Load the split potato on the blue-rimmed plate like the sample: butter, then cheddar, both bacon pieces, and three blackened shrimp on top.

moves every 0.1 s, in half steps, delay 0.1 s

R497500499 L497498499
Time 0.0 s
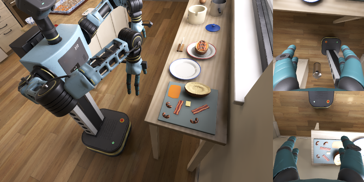C551 R483628368500600500530500595112t519434631i519566631m481566631r481434631e426584318 L485635458500600500471500404112t519566631i519434631m481434631r481566631e446594522

B503500495
B512499483
R498500496 B523499467
B533498453
B541496442
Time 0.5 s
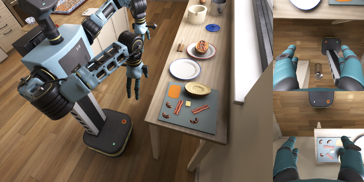C551 R485628359500600500536500593112t519434631i519566631m481566631r481434631e426584314 L493635448500600500464500407112t519566631i519434631m481434631r481566631e456593516

B546495435
B547496432
B546496433
B542496440
B534497450
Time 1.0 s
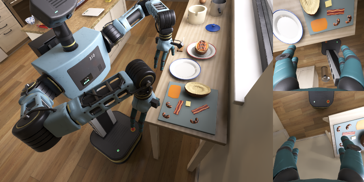C551 R491629321500600500558500581112t519434631i519566631m481566631r481434631e421584294 L521635406499600500442500418112t519566631i519434631m481434631r481566631e499593483

B524498464
B514499480
hold
hold
hold
